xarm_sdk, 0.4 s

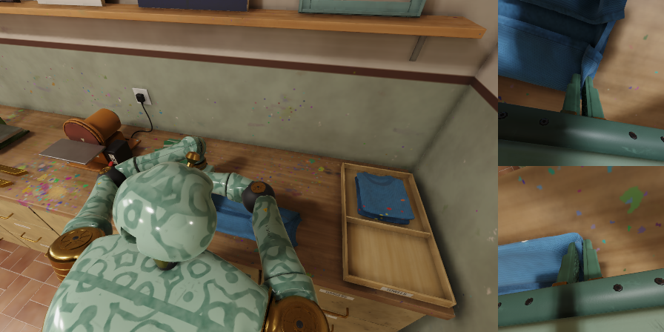R 397 176 15, 0 -8 -100, -1 100 -8, 8. L 526 174 17, -9 -10 -99, -1 100 -10, 5. Base. Camera -14 -197 738, 69 23 -68, 30 -95 -1
right.set_servo_cartesian([397.3, 176.2, 15.3, -175.2, 0.2, -179.2])
right.set_gripper_position(62)
left.set_servo_cartesian([525.9, 173.7, 17.2, -174.3, -5.3, 179.8])
left.set_gripper_position(37)
base.move(0.0, 0.0, 0.0)

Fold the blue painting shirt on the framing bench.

right.set_servo_cartesian([397.7, 172.8, 12.8, -175.2, 0.1, -179.2])
right.set_gripper_position(61)
left.set_servo_cartesian([526.1, 170.9, 16.6, -174.4, -5.2, 179.7])
left.set_gripper_position(18)
base.move(0.0, 0.1, 0.0)
